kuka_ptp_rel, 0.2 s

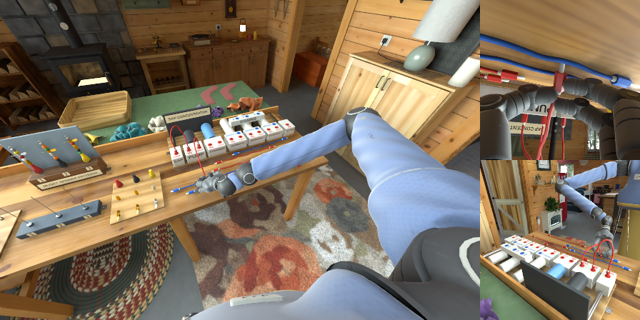R joints 74 39 -114 121 -5 -59 5, 717 2 34, 72 31 -62, -44 90 -7, 1, tips 0 -16 159, 15 13 159, -15 3 159. Torso joints 756. Base. Head -16 46. Camera 116 -10 761, 67 -20 -71, -28 -96 1

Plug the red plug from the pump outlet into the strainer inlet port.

PTP_REL {A1 -0.01, A2 0.02, A3 0.02, A4 -0.03, A5 -0.04, A6 0.06, A7 0.03}
GRIP(0.0)
SET_thumb({thumb_x 0.0, thumb_y 0.9, thumb_z -0.4})
SET_index({index_x 0.0, index_y -2.1, index_z -0.9})
SET_middle({middle_x 0.0, middle_y -1.2, middle_z -0.7})
